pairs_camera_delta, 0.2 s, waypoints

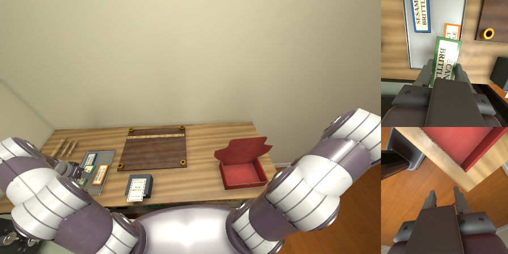R 405 298 665, 1 67 74, 57 -61 55, 45. L -566 259 738, -1 50 87, 100 5 -2, 54. Base. Camera 845, 0 -67 -74

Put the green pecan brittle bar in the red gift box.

R: position x=+0 y=+0 z=+0 rotation rx=+0.0 ry=-0.1 rz=+0.0 | L: position x=+61 y=-6 z=-2 rotation rx=-2.5 ry=+3.6 rz=+4.1 grip=-5 | base forward=+0 left=+0 turn_left=+0.0
